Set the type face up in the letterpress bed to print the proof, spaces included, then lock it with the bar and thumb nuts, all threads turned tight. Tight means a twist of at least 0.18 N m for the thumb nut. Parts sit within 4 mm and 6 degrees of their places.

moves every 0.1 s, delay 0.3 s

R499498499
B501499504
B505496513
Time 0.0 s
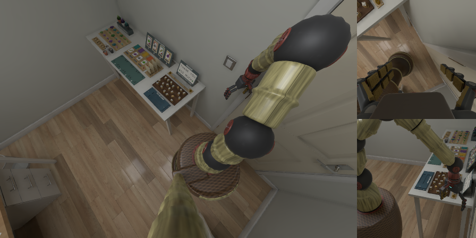C569 R599691368499600499597501524132e564547304

B510492526
B515488540
B520484551
B524481560
B526480567
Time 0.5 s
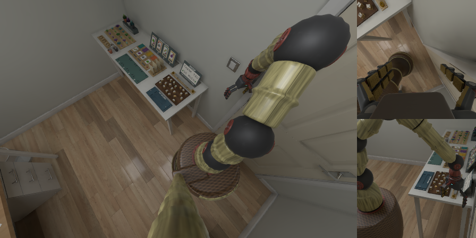C569 R599691370499600500597501524132e565547304

R499498497 B528479572
B529478575
B529478575
B528479571
B526481565
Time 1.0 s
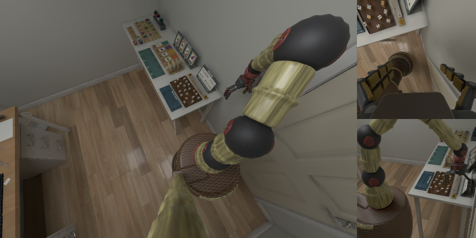C569 R598691369499600499597501524132e564547302

B523483557
B518486548
B514489537
B509493523
B504497510
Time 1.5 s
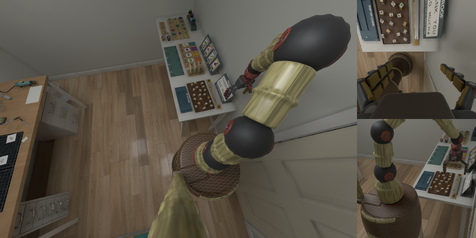C569 R598691368500600499597501524132e564547301

hold
hold
hold
hold
hold
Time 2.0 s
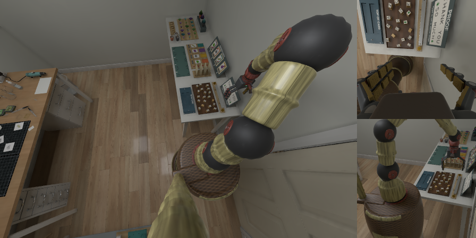C569 R599691368499600499597501524132e564546303

hold
hold
hold
R495497498500503500460
R490496498500507500460
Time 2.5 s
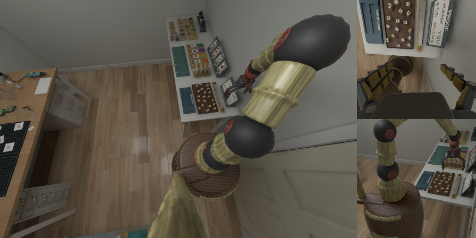C569 R599691368499600499597501524132e564547304

R484493498500512500460
R478491498500517500500
R470489497500523500500
R464488496500528500460
R460485496501531500460
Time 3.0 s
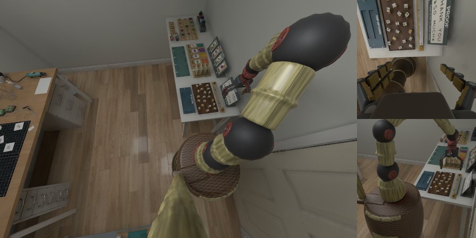C569 R594690368500600499600500510132e562546303

R458485496501534500460
R457485496500535501460
R457485496500535501460
R457485496500535501460
R456485496500534501460
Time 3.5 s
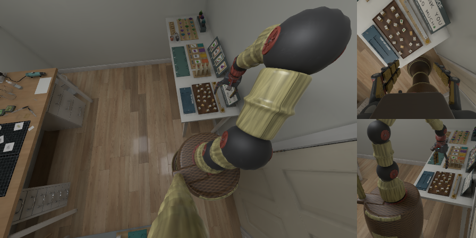C569 R574683367501600500589499454095e552540296

R459485497500532501460
R463486497501530501468
R469489496501525502500
R475491497500520502500
R483494498500515501500
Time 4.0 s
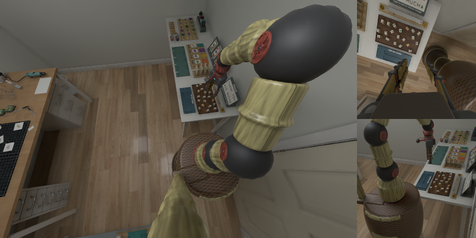C569 R551675366502600500544499410049e543536289

R490495499500509501500
R496497499500504501500
hold
hold
hold
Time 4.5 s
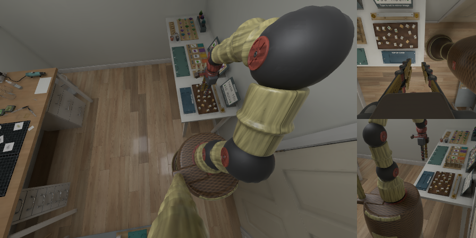C569 R541672365501600500516500401031e540535285

hold
hold
R500498498
R501497498
hold
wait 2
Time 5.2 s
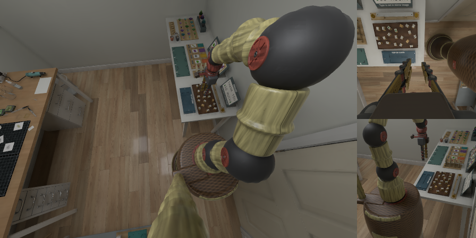C569 R541672365500600500516500401031e540535285

R500500499
R500504499e500506503
R501509499e500512503
R501515498e500518503
R500519499e500521504
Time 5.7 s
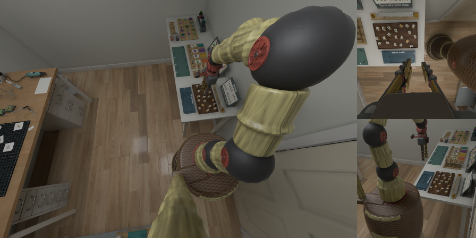C569 R541672365500600500516500401031e540534285

R500524499e500523506
R501523499e500522506
R501520499e500521504
R501518499e500521503
R500517498e500521502
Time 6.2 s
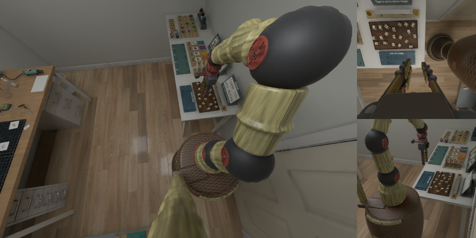C569 R541674365500600500516500401031e540534286

R500518499e500521503
R500518499e500521503
R501518499e500521503
R501517499e500520502
R501518499e500520503
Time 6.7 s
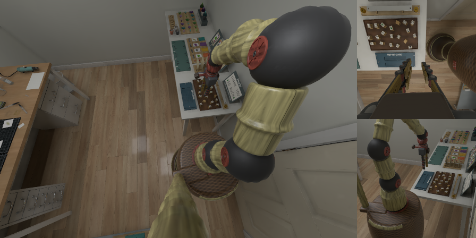C569 R541674365500600500516500401031e540534286

R500517499e500520503
R500517499e500520503
R500517499e500520503
R501517499e500520503
R501518499e500520503
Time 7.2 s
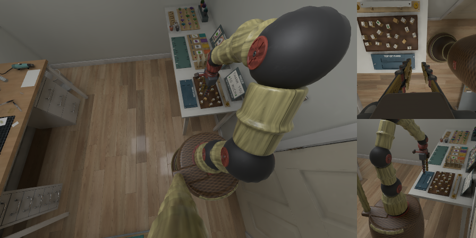C569 R541674365500600500516500401031e540534286

R501518499e500520503
R500517499e500520502
R500514499e500519500
R500510499e500517499
R501504499e500511500
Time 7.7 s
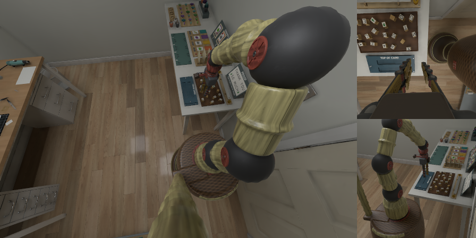C569 R541674365500600500516500401031e540534286

Re500504501
hold
hold
R500500499
hold
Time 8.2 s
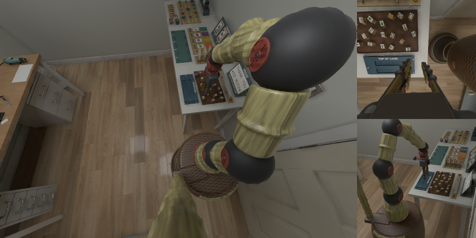C569 R541671365500600500516500401031e540535284

hold
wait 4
R505503501500505500500
R510507504500511500500
R517514509500520500500
R524521512500527500500
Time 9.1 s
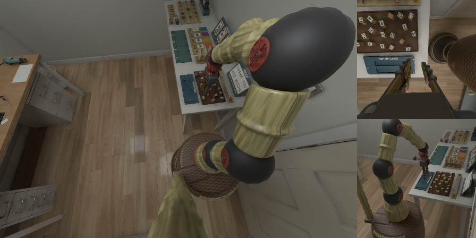C569 R541672365500600500516500401031e540535284

R530526514500533500500
R533528516501537500500
R534529517501539500500
R533529516501539500500
R530526514501535499500
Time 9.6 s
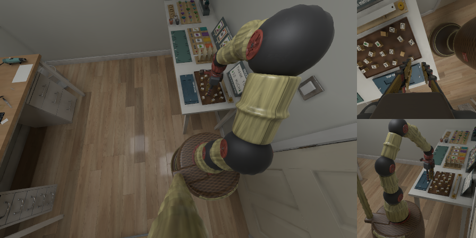C569 R551681370500600499475499403031e543539296

R526523512501530499500
R520518510501523499500
R514515507501517499500
R509513504501512499500
R505512502501508500500
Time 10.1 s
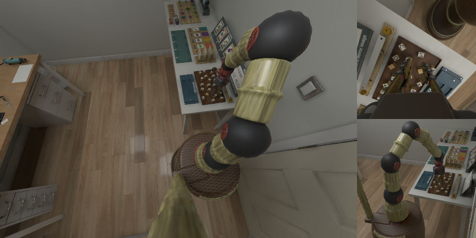C569 R567697379499600499420499440031e552549311

R502506500
R501501499500501499500
hold
hold
hold
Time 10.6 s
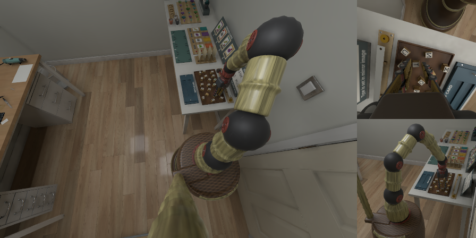C569 R572705381499600500409499458031e555554316

R499498499
R498498499
hold
hold
R499498499
hold
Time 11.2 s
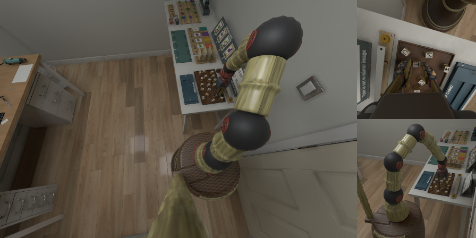C569 R572704381500600500409500458031e555554317

hold
R499501500
R499505501
R500509502
R500510501
R499510499
R499508499
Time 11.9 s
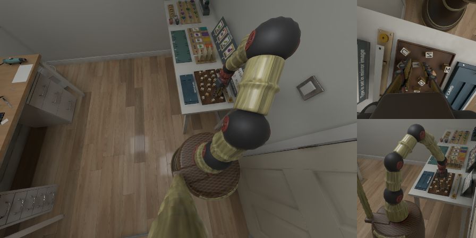C569 R572706382500600499409500458031e555555318

R499504499
hold
hold
R500499498500500500485
hold
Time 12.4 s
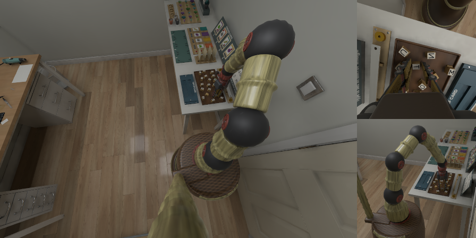C569 R572711382500600499409500458031e556558321

hold
hold
R499498499
hold
hold
hold
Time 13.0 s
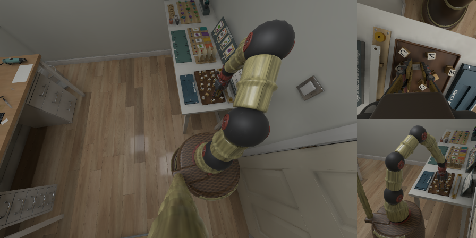C569 R572711382500600499409500458022e556558321

R499497499
R499490499501500500492
R499481499
R498473499500498500500
R496470499499493500500
R489476500499482499500
R481486500500472497500
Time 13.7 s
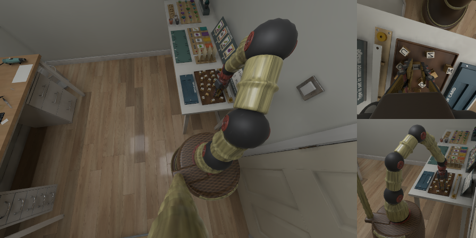C569 R572708382500600500409500458021e555556318

R477492500500466497500
R476494500499464497500
R477496500498464497500
R478496501498464497500
R478496501498464497500
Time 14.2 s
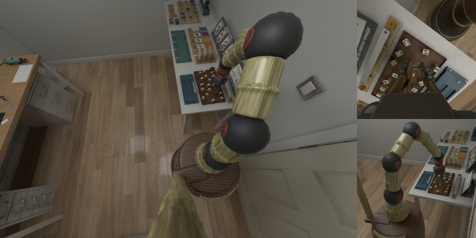C569 R565698383503600500432503427021e550550313

R477496500498464497500
R477497500497464497500
R477498500497464497500
R477499500496464497500
R478499500496464497500
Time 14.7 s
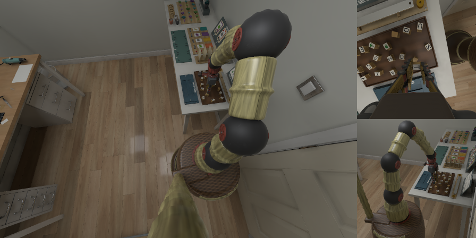C569 R553696383509600501495501400021e543549312

R478499501495465497500
R478500500495465497500
R478501500495464497500
R478501500495464497500
R478501500494465497500
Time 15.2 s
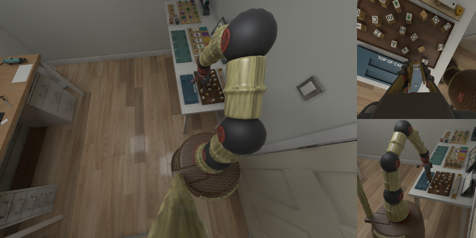C569 R541696384515599501559492420021e536549313

R478501500494465497500
R479502501494467497500
R482504500494471497500
R487505500496479498500
R493505500498486499500
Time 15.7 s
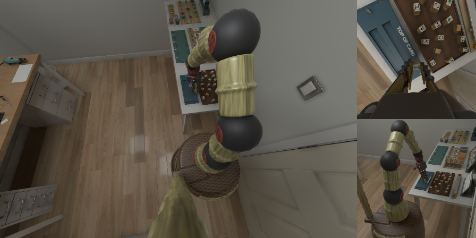C569 R528697384520598503595482476021e528550315

R498503499499493500500
hold
hold
hold
hold
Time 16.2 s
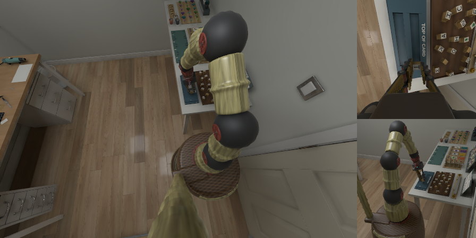C569 R522700385522597503597478512021e524552317

R501499499
R502499499
hold
R502499500500500499500
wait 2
R501498499
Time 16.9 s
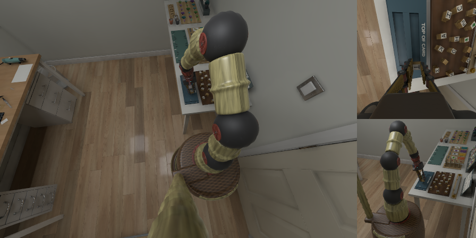C569 R522701385522598503597478512021e524552317

hold
hold
hold
hold
R502503499
R503508499
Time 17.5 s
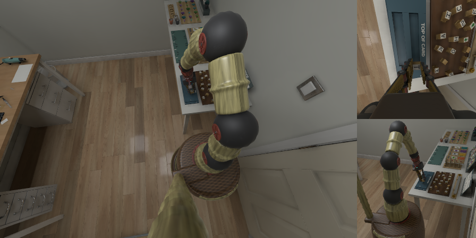C569 R522701385523597503597477512021e524552318

R503510499
R503508500
R503506499
R503504499
R502503499
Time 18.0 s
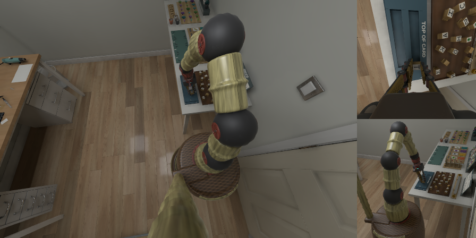C569 R523704385523597503597477512021e524554319

R501502499500500501500
R501502499500500504500
R502501498499500508500
R503502498498500511500
R504503498499500511500
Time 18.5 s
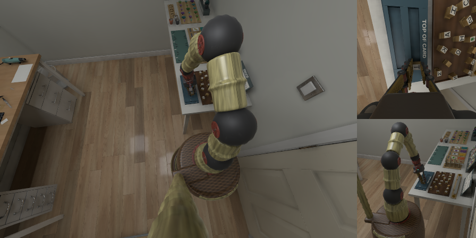C569 R524707385522598503597478512021e524555321

R504503498499500510500
R503502498499500508500
hold
hold
R501499497499500500500
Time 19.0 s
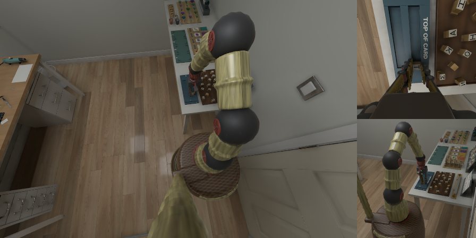C569 R525709384504600501599496512021e531555322

hold
hold
R501499497500500500510
hold
hold
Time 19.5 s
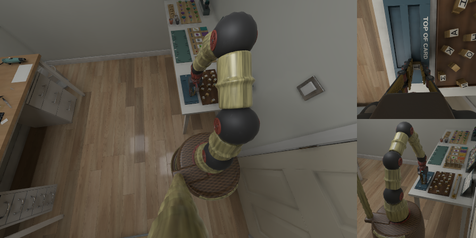C569 R525710384500600501599500512021e532555322

hold
hold
hold
R500497500
R501491500
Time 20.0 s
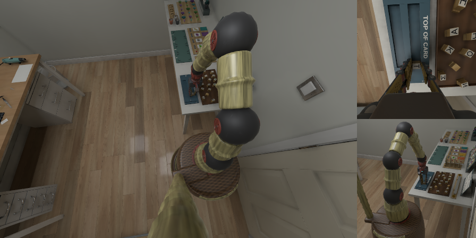C569 R525710384500600501599500512031e532555322

R502483501500499500500
R505479507500493500500
R510479516500484500500
R515485526500475500500
R519491533499469500500
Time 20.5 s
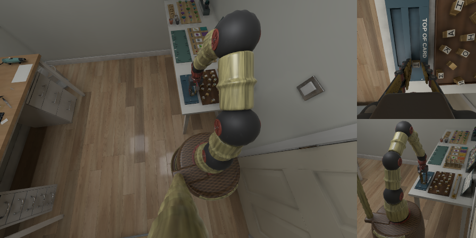C569 R526705385500600501599500514031e533553321

R521494537500466499500
R522496537500465499500
R522498536501465500500
R521500535501466500500
R519501533501468499500
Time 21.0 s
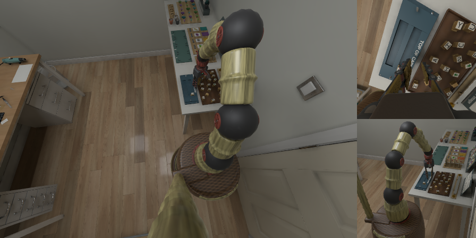C569 R534700401500600500578500563031e537555325

R517503530501471499500
R514504524501476500500
R510504517501482500500
R507506511501488499500
R504506507501492499500
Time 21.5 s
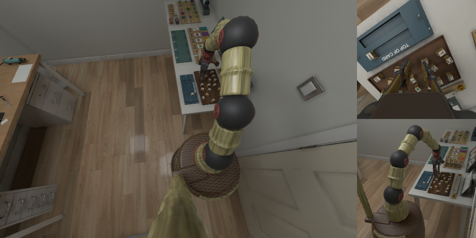C569 R545701419500600500529501596031e542564336

R501505502
R500500500501499500500
hold
hold
hold
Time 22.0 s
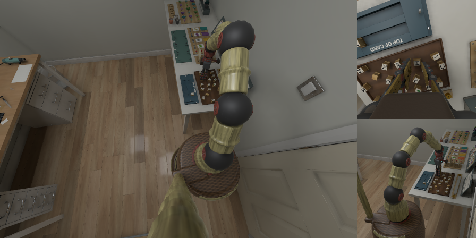C569 R548705424500600500512500599031e544570341

hold
R499498499
R498497499
hold
R499498499
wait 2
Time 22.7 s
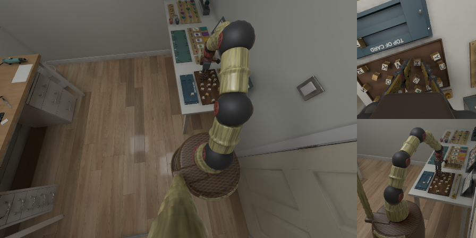C569 R547705424500600500512500599031e544570341

R499501500
R498505501
R498508501
R499509500
R499509499
R500508498
R500504498
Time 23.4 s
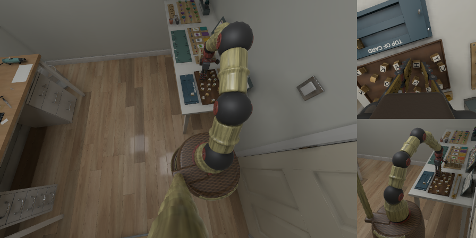C569 R547707425500600500512500599031e544571342

hold
hold
R499498499500500500485
hold
hold
hold
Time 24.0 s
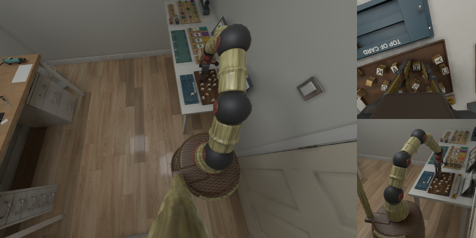C569 R547711425500600500512500599031e544573344

R500498499
hold
hold
hold
R500497499
R500489499500500500490
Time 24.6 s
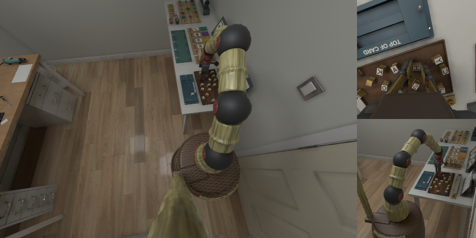C569 R547711425500600500512500599022e544574344

R499480498500501500500
R498472496500503499500
R495470492500507499500
R488476483501517497500
R481485473501527495500
R476491467502534495500
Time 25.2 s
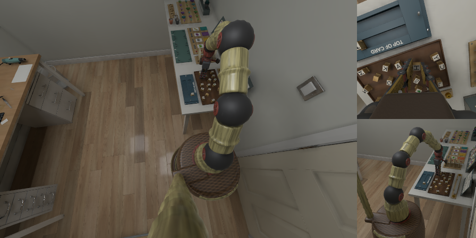C569 R546702424500600500516500599022e543569341

R474494465503536495500
R475497464504537495500
R476499465504537495500
R477501466505535495500
R478503468505533496500
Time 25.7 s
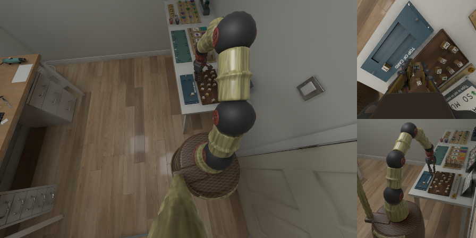C569 R535697409510599502565491575021e536558330

R482504474505528497500
R487504480504522498500
R492507485503515499500
R495507491502510499500
R498504495
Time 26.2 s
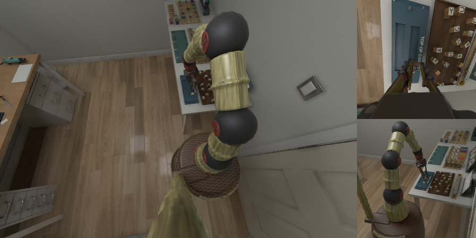C569 R524698393521598503595479525021e527554321

hold
hold
hold
R501499499
hold
R502500499
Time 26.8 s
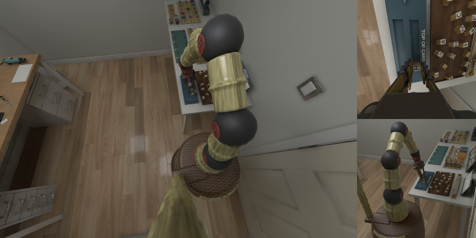C569 R522701390523597503597477512021e524555320

hold
hold
hold
R502502501
R503506502
R503509501
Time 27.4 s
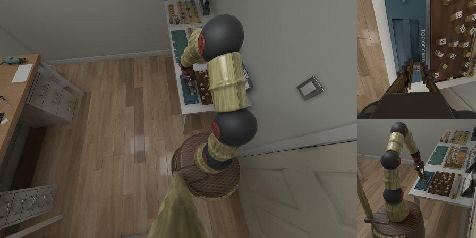C569 R522702390523597503597477512021e524555320

R502508500501501500500
R503506498
R503504498
R502503499
R501503499500500501500
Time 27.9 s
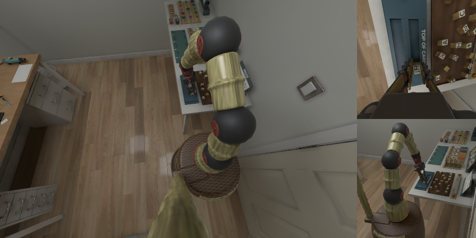C569 R523706390523597503597477511021e524557322

R501502499499500504500
R502502498499500508500
R504502497499500511500
R504502497499500512500
R504502498499499510500
